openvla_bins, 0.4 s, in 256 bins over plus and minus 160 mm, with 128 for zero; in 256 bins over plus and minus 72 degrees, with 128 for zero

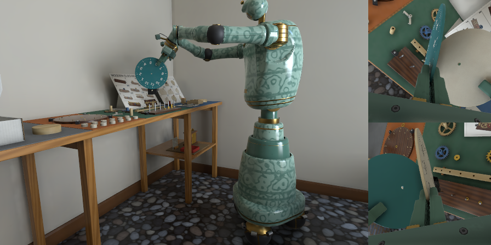R -153 -383 1505, -56 81 -15, 1 19 98, 3. L -153 -355 1377, -55 72 42, 0 -51 86, 4. Base. Camera 983, -2 -99 -17

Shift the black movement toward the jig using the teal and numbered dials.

128 128 128 128 128 128 0 128 128 128 128 128 128 0 126 46 106
